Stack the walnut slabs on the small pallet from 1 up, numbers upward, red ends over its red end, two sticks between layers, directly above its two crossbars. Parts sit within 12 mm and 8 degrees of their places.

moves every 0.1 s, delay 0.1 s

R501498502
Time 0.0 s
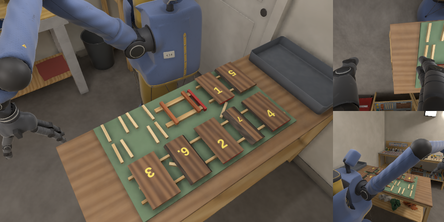C553 R383691354500600500591500542152t500408677i515590678m485590678e382602468

B498504495
B494515484
R501497503 B489529469
B484541455
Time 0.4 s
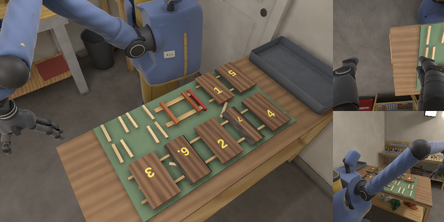C553 R379692360501600501592499539152t500408677i515590678m485590678e382601472

B482549446
B480554442
B481552444
B483546450
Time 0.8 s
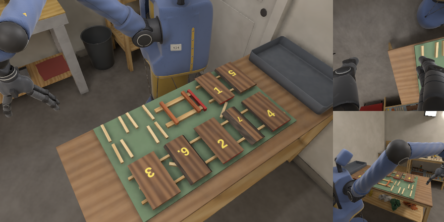C553 R366690399500600500597500524152t500408677i515590678m485590678e385601507

B486536460
B491523474
hold
hold
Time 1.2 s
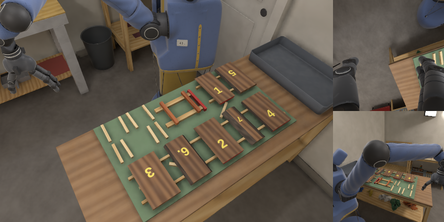C553 R360691423500600500599500514152t500408677i515590678m485590678e390602531

hold
hold
hold
R502496503
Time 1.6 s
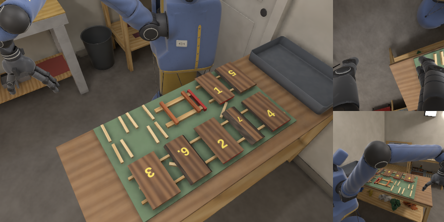C553 R359691423500600500599500514152t500408677i515590678m485590678e390602532

R500497501e498501494
R500493500e498496495
R501486501e498490496
R502481502e498485496
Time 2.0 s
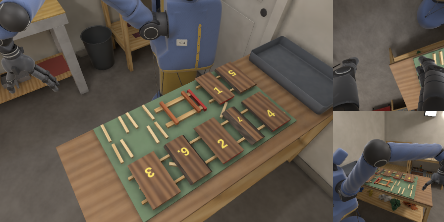C553 R359689422500600500599499514152t500408677i515590678m485590678e391600532

R502477502e499482495
R501473501e500480494
R501473501e500480494
R501476501e499481495
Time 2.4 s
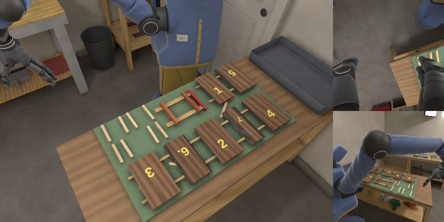C553 R359678422500600500599500514152t500408677i515590678m485590678e391589532

R501476501e499481495
R501476501e499481495
R501478502e498482496
R501478502e498482496
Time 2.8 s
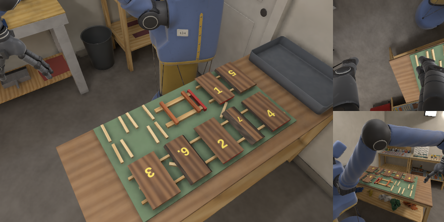C553 R359670422500600500599500514152t500408677i515590678m485590678e391582532

R501477502e499482495
R502479501e498483495
R502478501e498483495
R501478501e498483495
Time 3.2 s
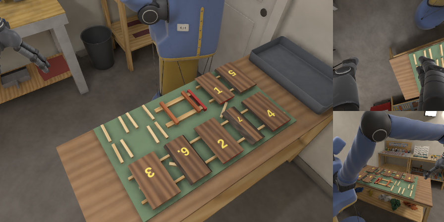C553 R359661422500600500599500514152t500408677i515590678m485590678e391574532

R501479502e498483496
R501480502e497483496
R501478502e498482495
R501477501e499482495
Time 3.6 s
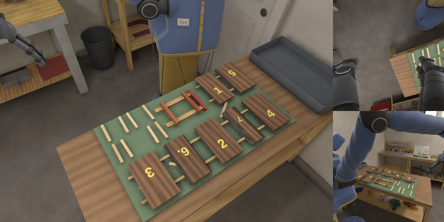C553 R359652422500600500599500514152t500408677i515590678m485590678e391563532

R502478501e498483495
R502478501e498482495
R501476502e499481495
R501477502e498482495
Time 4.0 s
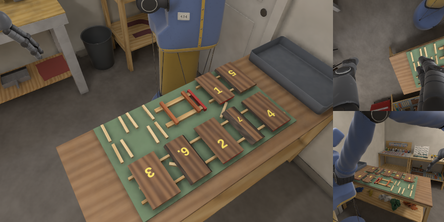C553 R359644422500600500599500514152t500408677i515590678m485590678e391556532

R501478502e498483495
R501479501e498483495
R501479501e498483495
R502480502e497483495
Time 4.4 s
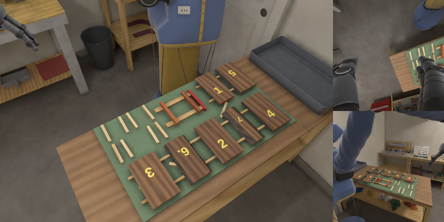C553 R359635422500600500599500514152t500408677i515590678m485590678e391547532

R502482502e495484496
R501487502e495489496
R501493502e497496495
hold
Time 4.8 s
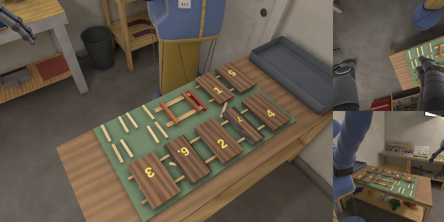C553 R359629423500600500599500514152t500408677i515590678m485590678e390540532

hold
hold
hold
R501498503
R500500504500501499500
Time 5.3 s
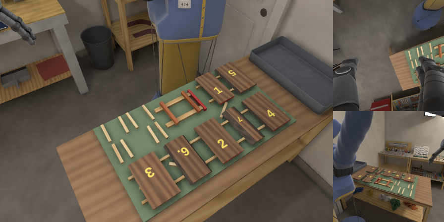C553 R359629422500600500599500514152t500408677i515590678m485590678e390539532

R499502506
R498503507500501499500
R498504508499501499500
R498505510499502498500
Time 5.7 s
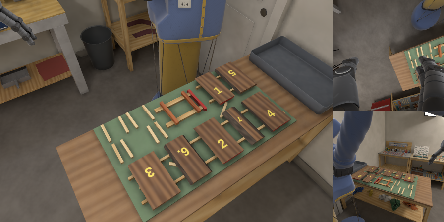C553 R358631424502600500599498513152t500408677i515590678m485590678e389540534

R498506511500502498500
R498508512500502498500
R498510512500502497500
R498511514500502497500
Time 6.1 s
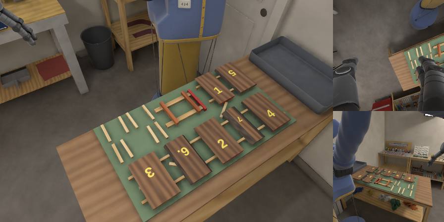C553 R357634428504600500599496510152t500408677i515590678m485590678e384543538

R498513514500503496500
R499514515500503496500
R499516515500503496500
R501517515500502496500
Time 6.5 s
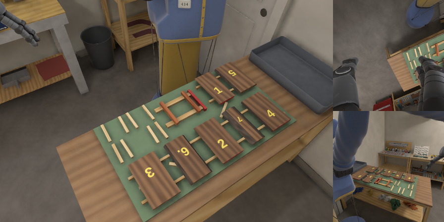C553 R356640433510599499599490506152t500408677i515590678m485590678e377549544

R502519515500502496500
R504520515500503495500
R506521514500502494500
R507523514500502494500
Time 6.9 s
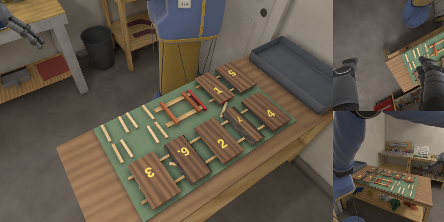C553 R357650440518598498598482502152t500408677i515590678m485590678e367559552

R509524513500502495500
R512524512500502495500
R514524511500501494500
R517525510501501493500
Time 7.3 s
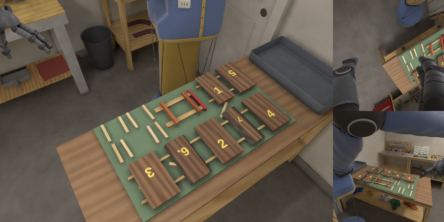C553 R360660444524597498597476500152t500408677i515590678m485590678e361566557

R519526509501501493500e480532505
R522526508500500494500e480535505
R524525507500500494500e481536504
R527524506500500494500e483535502
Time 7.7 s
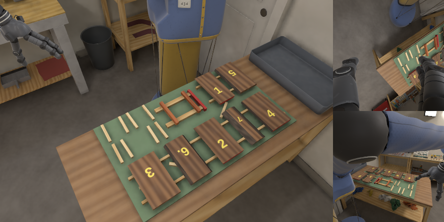C553 R367671447533594498594467499152t500408677i515590678m485590678e353579561

R530523504500499493500e484536499
R532523503500498493500e485537497
R534521502500498494500e486538495
R536519501500498494500e488536494
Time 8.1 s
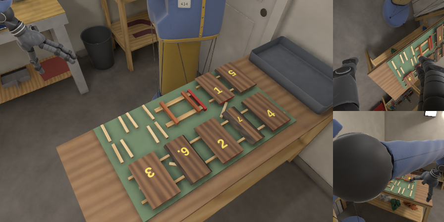C553 R380682449542591499591458500152t500408677i515590678m485590678e346594562

R539518500500497494500e489536492
R541516500500497494500e490536489
R542513500500497494500e491536489
R543512499500496495500e493534485
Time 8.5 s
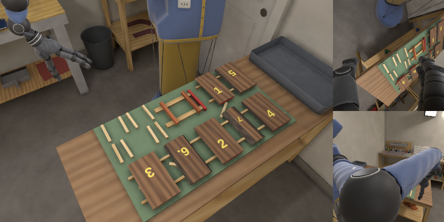C553 R398691449550586501586450503152t500408677i515590678m485590678e341613558

R544510499500495495500e494532484
R545508500499495495500e495533485
R544506500499495496500e496530484
R544504500499495496500e498526482
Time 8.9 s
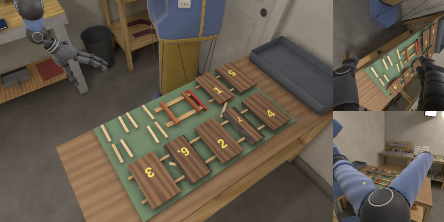C553 R417696449556583504582444509152t500408677i515590678m485590678e339628551

R545502501499495496500e500526480
R545500502499495496500
R544499502499494497500
R543498503499494498500
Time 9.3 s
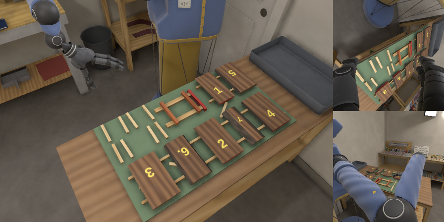C553 R433697449559580507579441515152t500408677i515590678m485590678e339636544

R542497504499494498500
R541496505498494498500
R539495506498494498500e504513481
R537494507498495498500e504509481
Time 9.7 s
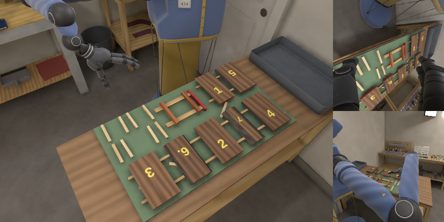C553 R453696450560579511575439524152t500408677i515590678m485590678e341646530

R538493508498494499500e506508479
R536494508498494499500e506508478
R535492508498494499500e507507478
R533492509498494500500e508504479
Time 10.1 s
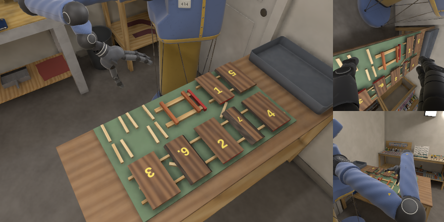C553 R466695453560579513573439531152t500408677i515590678m485590678e343649522

R528494509498495500500e506503482
R526494509498496500500e506503485
R524494509498496500500e506502486
R522494509498496500500e505500486
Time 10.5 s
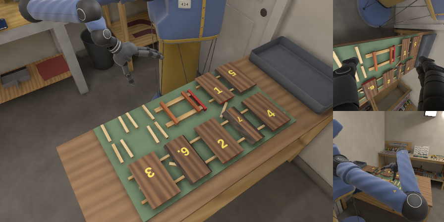C553 R478692456559579516570440538152t500408677i515590678m485590678e347651512

R520494509499496500500e505499487
R518495509499496500500e504498489
R517495508498496500500
R515496508498497501500
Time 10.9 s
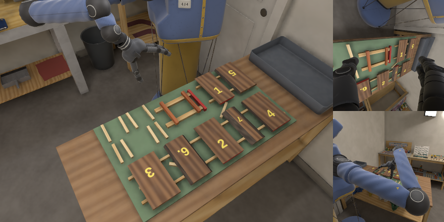C553 R486690460558580517568441543152t500408677i515590678m485590678e350651504

R513495507499498501500
R511496506499498500500
R509497505499498500500e501498497
R508498505499498500500e500496498
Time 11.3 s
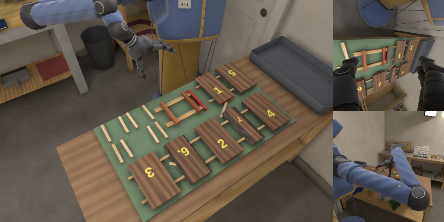C553 R492689462556581518567443548152t500408677i515590678m485590678e353651498

R506498504
R505498503
hold
R502498502
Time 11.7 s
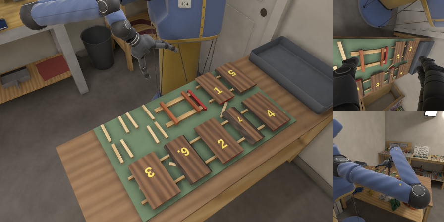C553 R494689463556581518566443549152t500408677i515590678m485590678e354651497

hold
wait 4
R502498503
hold
hold
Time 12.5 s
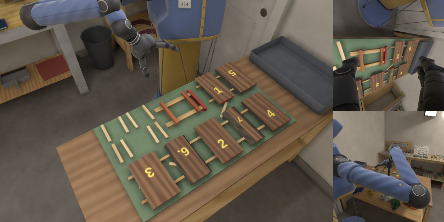C553 R494689464556581518566443549152t500408677i515590678m485590678e354651497

hold
R509502503499499502500t500507500i500494500m500494500e503496494
R519507504498499505500t500512500i500488500m500488500e512493480
R532513506498500507500t500511500i500489500m500489500e522497460
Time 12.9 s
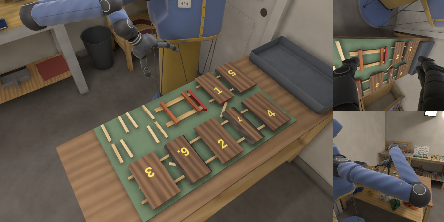C553 R498690465553583517568446550145t500415677i515583679m485583679e357649492

R540517508497500509500t500504501i500501500m500501500e535503448
R544520509497500510500t500508503i500494502m500494502e543497442
R545522510496500510500t500500499i500496499m500496499e546484444
R543522509496500510500t500500498i500498499m500498499e548469449
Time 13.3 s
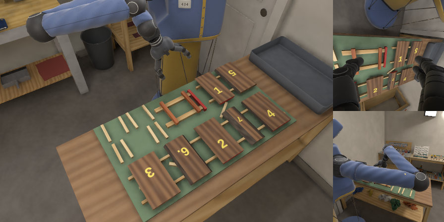C553 R513698467543589515574456552132t500423679i515578680m485578680e370649473

R541521510496500509500t500500498i500500499m500500499e550461455
R540521509497500508500t500508501i500494501m500494501e553462459
R539522508497500508500t500501500i500499500m500499500e558460462
R538522507497500508500t500506501i500495501m500495501e562460465
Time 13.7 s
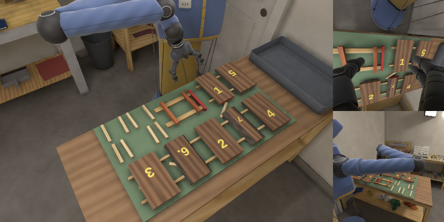C553 R532710471529595510579470554124t500426678i515573679m485573679e402629446

R536523508497500508500t500497499i500502499m500502499e565472468
R536522508497500508500e568488469
R536524508497500508500i500503499m500503499e570501471
R537525507497500508500e572506474
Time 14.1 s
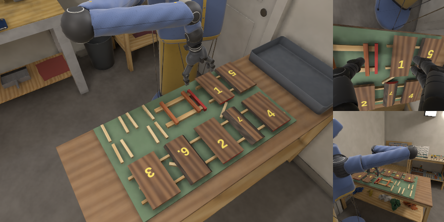C553 R547720474517598506582483555128t500424677i515575678m485575678e434621433

R537525507497500508500e573506479
R537527508497500508500e572508483
R537529509497500508500e574512488
R530526507497500506500e559503494
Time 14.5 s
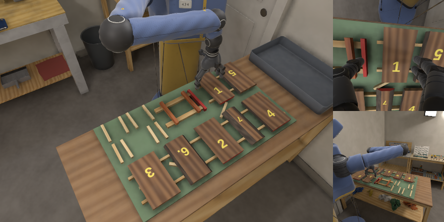C553 R561731476506600503583493555129t500423677i515575678m485575678e459623426

R521522505498500504500e544491500
R510513503e523485503
R504506502499500500500e508486502
Re499492501
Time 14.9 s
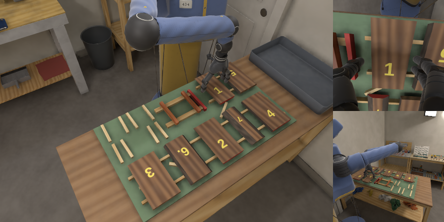C553 R568740478500600501584499555129t500423677i515575678m485575678e480620425

hold
hold
hold
R501499501
R501500501
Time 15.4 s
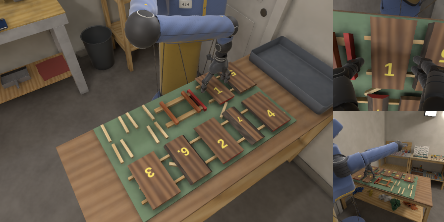C553 R568740478501600501583499555129t500423677i515575678m485575678e481618426

R503504502e502498500
R505508503500501500500e505496500
R505510503e505496500
R502509502e502497500
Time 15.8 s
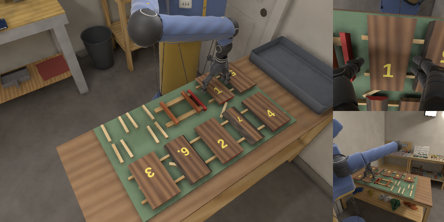C553 R569743478501600501584499554129t500423677i515575678m485575678e484616426

R501506501e500497500
R500503501
hold
hold
